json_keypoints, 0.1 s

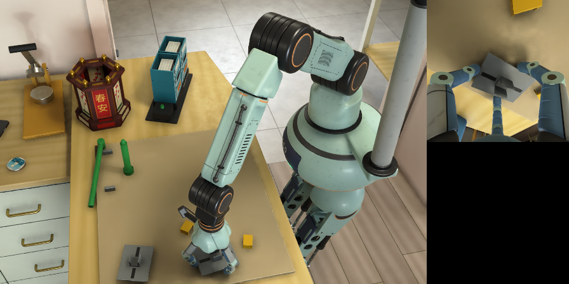R 406 333 26, -1 -1 -100, -99 -16 1, 78, tips 0 -43 146, 42 23 146, -44 24 146. Base. Camera 524 940 1046, -14 -70 -70, -98 19 1
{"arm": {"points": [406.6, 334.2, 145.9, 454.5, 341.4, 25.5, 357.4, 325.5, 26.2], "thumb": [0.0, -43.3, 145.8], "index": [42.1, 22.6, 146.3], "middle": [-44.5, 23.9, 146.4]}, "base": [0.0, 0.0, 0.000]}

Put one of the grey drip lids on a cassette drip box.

{"arm": {"points": [406.6, 317.9, 167.9, 447.4, 322.1, 47.6, 364.3, 312.2, 48.2], "thumb": [0.0, -33.8, 144.3], "index": [22.1, 15.6, 143.3], "middle": [-22.5, 15.9, 143.4]}}
